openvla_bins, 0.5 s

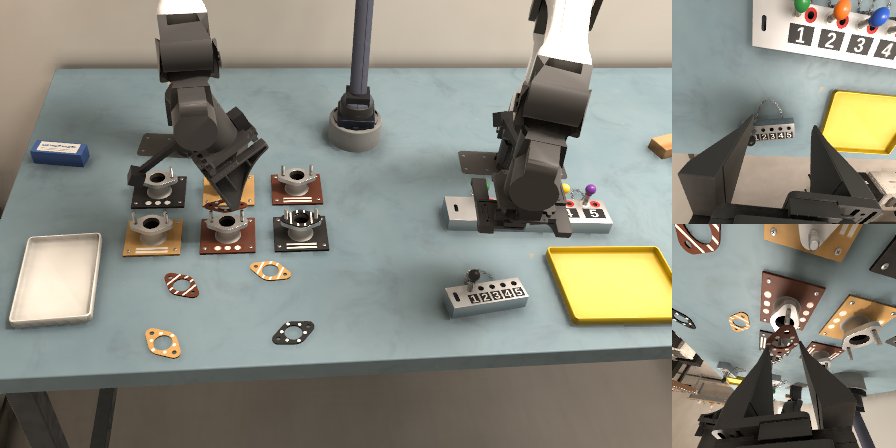R -169 -40 1071, 40 64 65, -47 -46 75, 38. L 254 -12 1028, -4 70 72, 100 5 0, 75. Camera 793, 6 -73 -68

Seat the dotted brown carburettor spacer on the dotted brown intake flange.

128 134 131 136 128 130 97 128 128 128 128 128 128 255
